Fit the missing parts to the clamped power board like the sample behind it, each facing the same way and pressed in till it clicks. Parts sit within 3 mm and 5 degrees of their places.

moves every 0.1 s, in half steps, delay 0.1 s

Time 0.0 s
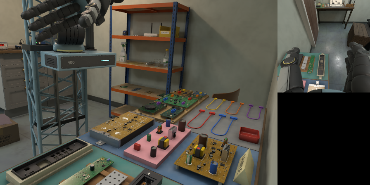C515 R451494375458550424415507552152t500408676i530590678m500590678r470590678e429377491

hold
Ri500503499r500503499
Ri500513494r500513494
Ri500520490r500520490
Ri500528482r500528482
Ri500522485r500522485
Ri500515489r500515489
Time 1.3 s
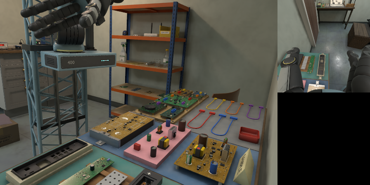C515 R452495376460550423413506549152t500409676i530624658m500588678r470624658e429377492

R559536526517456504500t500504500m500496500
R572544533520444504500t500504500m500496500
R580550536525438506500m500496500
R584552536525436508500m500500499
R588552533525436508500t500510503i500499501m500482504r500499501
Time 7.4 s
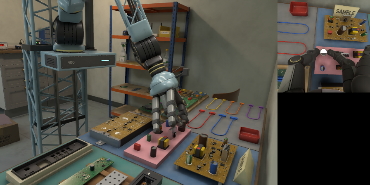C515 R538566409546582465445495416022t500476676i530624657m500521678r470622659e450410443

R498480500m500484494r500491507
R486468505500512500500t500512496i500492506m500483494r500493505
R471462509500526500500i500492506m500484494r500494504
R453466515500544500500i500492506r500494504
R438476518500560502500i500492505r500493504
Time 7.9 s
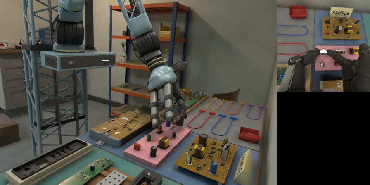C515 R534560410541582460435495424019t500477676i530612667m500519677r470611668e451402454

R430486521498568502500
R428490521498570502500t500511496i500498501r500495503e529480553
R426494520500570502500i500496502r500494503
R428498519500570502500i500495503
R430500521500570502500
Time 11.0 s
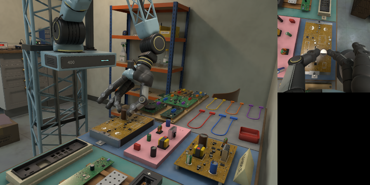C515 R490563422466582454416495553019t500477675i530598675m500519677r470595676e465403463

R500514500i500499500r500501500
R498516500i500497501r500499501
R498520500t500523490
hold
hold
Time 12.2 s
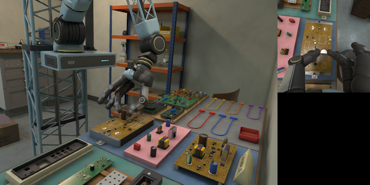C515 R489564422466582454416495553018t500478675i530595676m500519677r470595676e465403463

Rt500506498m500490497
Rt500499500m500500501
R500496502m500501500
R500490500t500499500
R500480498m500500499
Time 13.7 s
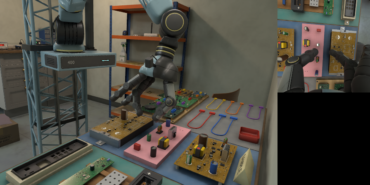C515 R512557391479595479416494555035t500470675i530624658m500528678r470616665e451411442

R548522433515500486500r500505496
R535526450511502489500i500501499r500505496
R523526470507500493500r500505496
R511522485r500505496
R504512496500500498500r500504496
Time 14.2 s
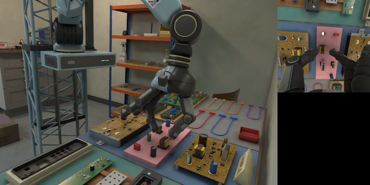C515 R521563380486598489416494554035t500470675i530623659m500528678r470622660e450424430

hold
hold
hold
R500506500
R498512500t500501500m500498500
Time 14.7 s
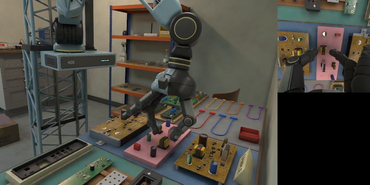C515 R521563379486598488416495555035t500470675i530623659m500528678r470624657e450424430

R498518502t500500501m500499500
R500520502t500503499i500500499m500494498r500498502
R500520502t500501500i500502498m500499500r500501500
R500516500t500504500m500497500
R498508500t500504500m500497501
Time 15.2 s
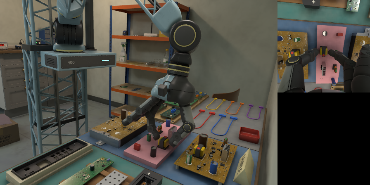C515 R521568380486598488416495554030t500471675i530621660m500525678r470625657e451426429

R500504500
Rt500504500m500496500
Rt500504500m500495500r500501499
Rt500499500m500499500
Rt500503499i500501499m500492498r500499500
R500498500t500508497i500497502m500486494r500496504
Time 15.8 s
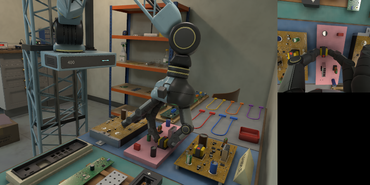C515 R521569380486598488416495554024t500475676i530622659m500522678r470623658e452427429

R500490500t500511496i500493506m500483493r500492506
R498480500500496500500i500492506r500492506
R490470505500484500500t500512496i500494505r500492506
R483464512500468500500i500495504r500492505
R478464516500450500500i500494504r500492505
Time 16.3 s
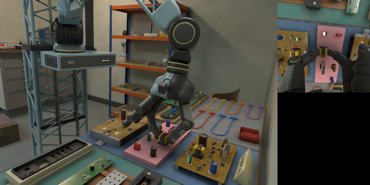C515 R519564380487598487412495548020t500476675i530612668m500519677r470612667e447422431

R474472521500438500500i500496503m500484494r500493505
R470480521500434500500i500498501r500492505
R468484523500432500500
R470486521500432500500r500500499
R470490521502432500500r500500499
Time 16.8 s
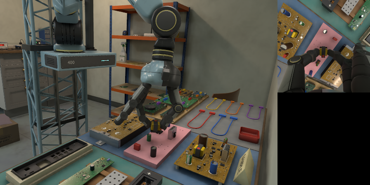C515 R512558386497598481401495491020t500476675i530604673m500520677r470601674e433414432

R470492521502434500500r500499500
R468494521500434500500r500495503
R468496521500432500500r500494503
R468496521502432500500
R468498519502432500500
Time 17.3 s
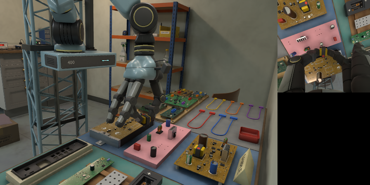C515 R505556392508598483425495434020t500476675i530603674m500520677r470597675e415412430

R470498519500432500500
R470500521500432500500
R470500521502432500500
R470502519502432500500e428532479
R470502519500432500500e430536481
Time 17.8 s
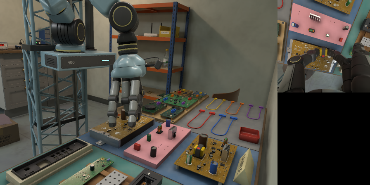C515 R497556397516598491479495402020t500476675i530603674m500520677r470596676e395418426

R470504521500432500500e430544479
R470504519502432500500e431550477
R470506519502432500500e437552476
R472508519500432500500
R472512519500432500500
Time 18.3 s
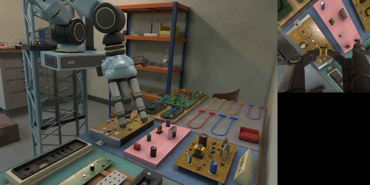C515 R489557403518598502541494409020t500476675i530603674m500520677r470596676e378431420

R472514519500436502500
R478516516500444502500
R481518514500454500500
R489518509500468500500
R492518505500482502500
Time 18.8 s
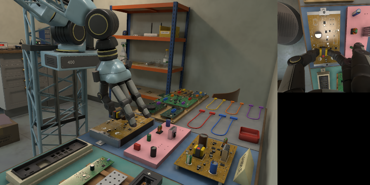C515 R483561408515598511581494441020t500476675i530603674m500520677r470596676e370442416

R498510502
hold
hold
hold
R502504502502500500500
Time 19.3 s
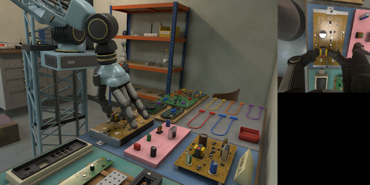C515 R482563408514598512584495445020t500476675i530603674m500520677r470596676e371443416

R502506504502500502500
R502508502
R502508502
R500508500
R500506500
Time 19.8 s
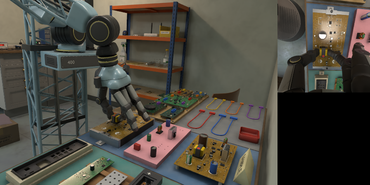C515 R482565408513598513584496445020t500476675i530603674m500520677r470596676e372445415

R500506500
R500506500
hold
hold
R500506500t500519493i500507496m500474489r500502499
R500508500t500529487m500460479
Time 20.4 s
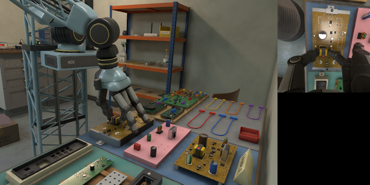C515 R482566408513598513584496445020t500476675i530603673m500520677r470596676e372445414

R500512500t500530486i500505496m500458477r500501499
R500514500i500502499r500499500
R500518500i500498501
R500520500t500528487i500495503
R500524500i500496502m500457476r500499501
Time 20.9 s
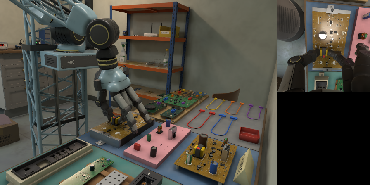C515 R482566408513598512584496445018t500478674i530607671m500520677r470596676e372446414

R500526500t500527488i500496502
R502526500i500496502
hold
R500518500i500496502
R500510500
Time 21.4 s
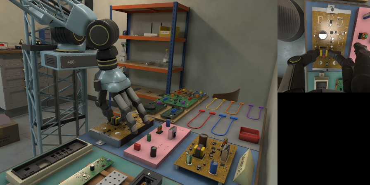C515 R482567408513598512584496445018t500478674i530601674m500519676r470595676e372446414

R500502500i500497501
R500496500i500497501
hold
Ri500497501
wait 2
Rt500515495m500477491
Rt500500499i500501500m500499500
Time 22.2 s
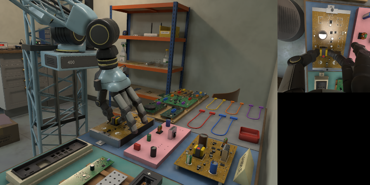C515 R482566408513598513584496445020t500476675i530595676m500520677r470595676e372445414

Rt500499500m500501500
R500496500
R500488500t500500499
R502476500t500499500m500500499
R512460503502508500500
R529452505504518498500
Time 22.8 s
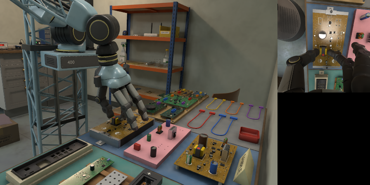C515 R483561408513598513582496443024t500474675i530596676m500521677r470595677e372443415

R559462510504538496500i500513493m500503501r500513493e537464508
R588476515505558493500t500499501i500529481r500530480e565462504
R602490518507566491500i500526482m500499500r500527482e577460504
R598498518507566489500t500498501i500517487m500501501r500519486
R590504517503562490500t500502500m500497499r500506495
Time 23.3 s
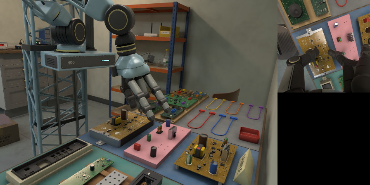C515 R505556412524597508545496411026t500473675i530622659m500523677r470622659e388433417

R586508517501556490500t500500501m500502501r500502498
R580514516501552490500t500501500
R570522513499548490500m500502501
R560526512499540490500
R539526508497524494500
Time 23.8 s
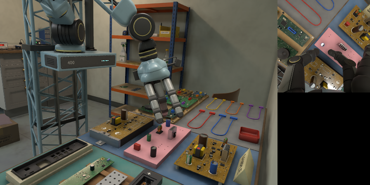C515 R526560415533594496500495400027t500474676i530624657m500524678r470624657e413422422

R516522502498512498500
R504512500
hold
R500500500500500498500
hold
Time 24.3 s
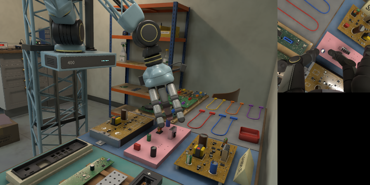C515 R528563416534594493495495400027t500474676i530624657m500524678r470624657e418421424

hold
R500506502
R500512502t500501500m500498500e512500501
R500518500t500501500m500499500e516502498
R500520500t500503499i500498501m500494498r500498502
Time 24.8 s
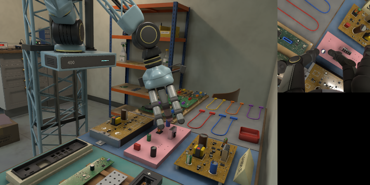C515 R528565416534594493495495400025t500474676i530624657m500523678r470624657e420421424

R500518500t500501500i500501500m500498500r500501500
R498514500t500504500m500496500
R500508500m500497501
R500504500t500504500m500496500
Rt500504500m500495500
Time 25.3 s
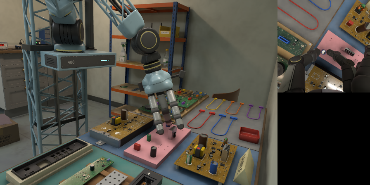C515 R528568416534594493495495400017t500478675i530625657m500518678r470624658e422423423

Rt500504500m500495500r500501499
Rt500504500m500499500
Rt500502499i500499501m500496498r500501499
Rt500504498i500495505m500491496r500498502
R500492500t500507497i500493506m500486494r500493505
R498480500500502500500i500493506r500491508
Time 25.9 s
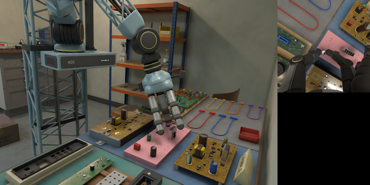C515 R528568416534594493495495400012t500480675i530623659m500516678r470622660e422422423

R487472493500514500500t500508497i500492506r500491507
R475472486500528500500i500492506r500494504
R460478480500544500500i500492506r500495503
R449484473500556502500i500492505r500495504
R445490469500560502500i500492505r500494504
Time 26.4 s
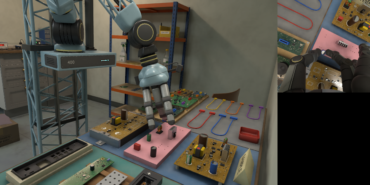C515 R521562412532594485470495405011t500481675i530611668m500515677r470609669e424410434

R444494467500562500500i500492505r500494504
R442496468498564500500i500492504r500497502
R440496466498566502500
R440498466500568502500
R440500464500568500500i500495502r500501499
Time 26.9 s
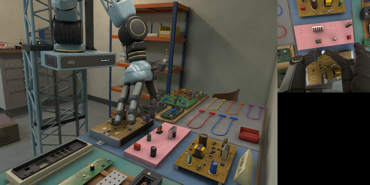C515 R506561403518594470422495437011t500481675i530599674m500515677r470604672e430401445

R440504464500566502500
R442504466500566502500
R449504469500558502500i500498501r500498501
R457504474498548502500r500496502
R470508481498536502500
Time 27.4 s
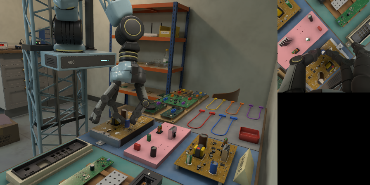C515 R490561394499594466401496490011t500481675i530595676m500515677r470604672e432401445

R481510488500522500500
R489506495500512500500m500488496r500497501
hold
Rr500497501
Rr500496502
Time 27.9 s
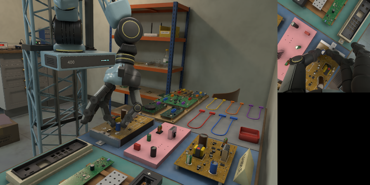C515 R486563392494594466400495506011t500481675i530595676m500515678r470599674e432402444

hold
R500502500500498500500
R500504500500494500500
R498506500
R498504500
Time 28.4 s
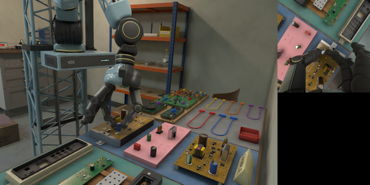C515 R486563392494594466400495503011t500481675i530595676m500515678r470595676e432403444

R500504500
R500506500
R500506500
R500506500
hold
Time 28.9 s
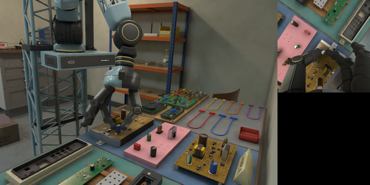C515 R486565392494594466400495503011t500481675i530595676m500515678r470595676e433403443

hold
hold
R500506500
R500510500t500513495i500502499m500481491r500502499
R500512500t500518492m500472486
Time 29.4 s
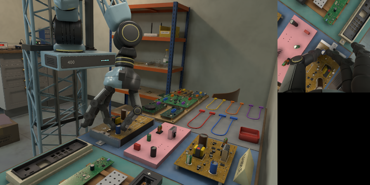C515 R486566392494594466400495503011t500481675i530595676m500515678r470595676e434404443

R500514500i500501500r500500499
R500514500r500499500
Ri500499501
R500508500
R500504500
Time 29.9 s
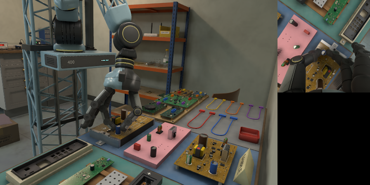C515 R486566392494594465400495503009t500482674i530596676m500514677r470595676e434404443

R500500500
R500498500
R500498500
hold
R500498500
hold
Rt500513495m500479491r500499500
Rt500505498m500492497r500499500
R500500500t500499500m500501500r500501500
R500500500r500501500
R500496500t500499500
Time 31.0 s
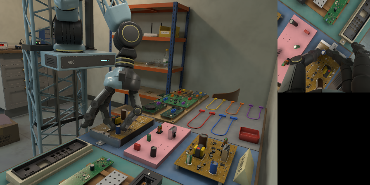C515 R486566392494594466400495503013t500480675i530595676m500516678r470596676e434404443

R500490500t500499500m500500499
R502480500t500498500m500501500
R518470502496506500500m500501499
R537466504492512501500m500501500
R565470508490522501500t500498500i500514492m500504500r500514492
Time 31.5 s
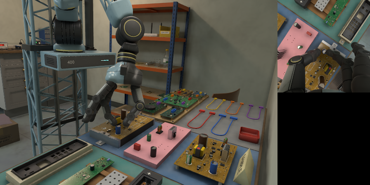C515 R490560392493593464400495507016t500478675i530595676m500517677r470596676e435401446

R585478510486530503500i500517491m500504501r500517491
R600488510484534504500t500498501i500517490m500504501r500517490
R606496512482536506500i500515489r500515489
R601500510482536506500i500512490r500513490
R598508510484534506500i500513489
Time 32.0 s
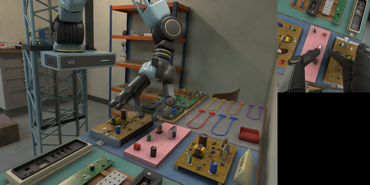C515 R515556394477587456408495538022t500476676i530614666m500522678r470618662e458410448

R583514508486528505500r500506495
R565516506488520505500i500508493
R543516504492512503500
R522516502494506503500i500503497
R506510499498504500500i500500499
